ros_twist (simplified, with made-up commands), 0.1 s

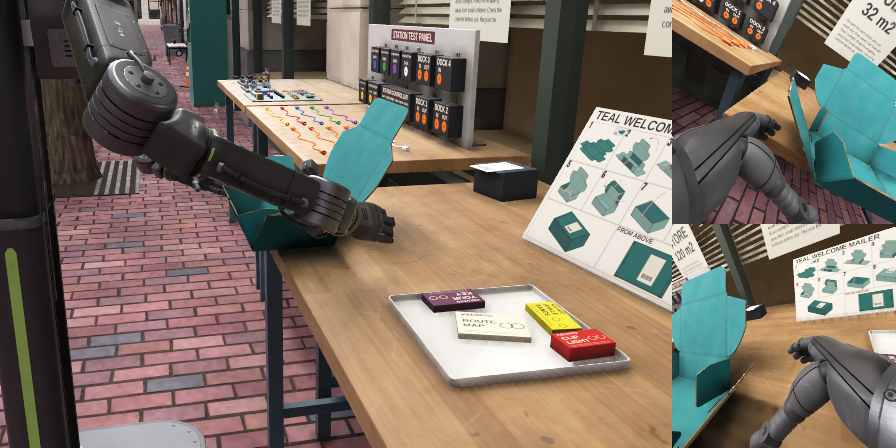R 466 -289 887, -4 82 -58, 100 7 3, 81, tips 13 -19 99, 18 98 99, 3 98 101, -10 98 97, -24 96 80. L 285 197 848, 40 -85 -34, -88 -46 10, 81, tips 13 18 99, 18 -96 100, 3 -97 101, -11 -97 98, -24 -94 81. Base. Camera 156 -1387 1236, 24 93 -29, 97 -25 1

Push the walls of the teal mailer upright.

right_twist: {linear: {x: -0.011, y: 0.098, z: -0.089}, angular: {x: 0.55, y: 0.06, z: 0.05}}
right_gripper: {position: 0.081}
right_thumb: {thumb_x: 0.000, thumb_y: 0.000, thumb_z: 0.000}
right_index: {index_x: 0.000, index_y: 0.000, index_z: 0.000}
right_middle: {middle_x: 0.000, middle_y: 0.000, middle_z: 0.000}
right_ring: {ring_x: 0.000, ring_y: 0.000, ring_z: 0.000}
right_little: {little_x: 0.000, little_y: 0.000, little_z: 0.000}
left_twist: {linear: {x: 0.073, y: -0.061, z: -0.002}, angular: {x: -0.01, y: 0.07, z: -0.04}}
left_gripper: {position: 0.081}
left_thumb: {thumb_x: 0.000, thumb_y: 0.000, thumb_z: 0.000}
left_index: {index_x: 0.000, index_y: 0.000, index_z: 0.000}
left_middle: {middle_x: 0.000, middle_y: 0.000, middle_z: 0.000}
left_ring: {ring_x: 0.000, ring_y: 0.000, ring_z: 0.000}
left_little: {little_x: 0.000, little_y: 0.000, little_z: 0.000}
cmd_vel: {linear: {x: 0.000, y: 0.000}, angular: {z: 0.00}}
